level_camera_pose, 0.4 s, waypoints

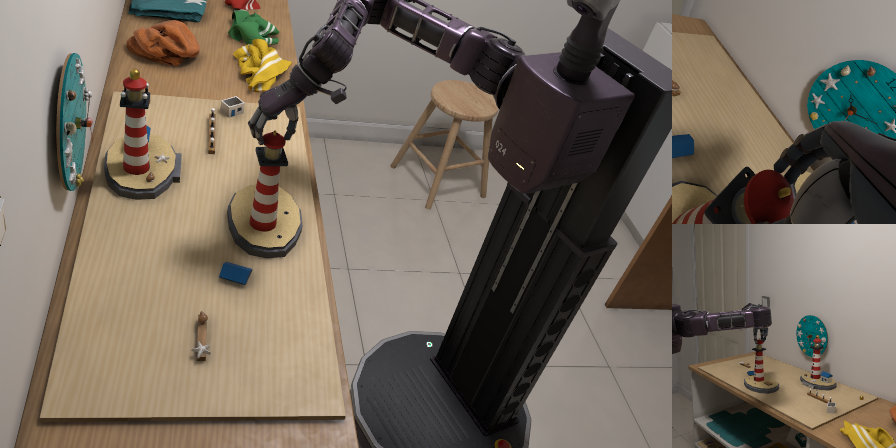R 7 769 1151, -1 100 3, -93 0 -37, 42, tips 12 10 104, 20 65 105, 5 64 106, -8 35 51, -18 34 46. Base. Camera 1032, 11 64 76, 99 -17 0
R502692538499600503407500463042t500500500i500500500m500500500r500500500l500500500 B500500500

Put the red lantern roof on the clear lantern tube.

R502693538499600503407500463057t500495500i500509500m500510500r500499504l500499502
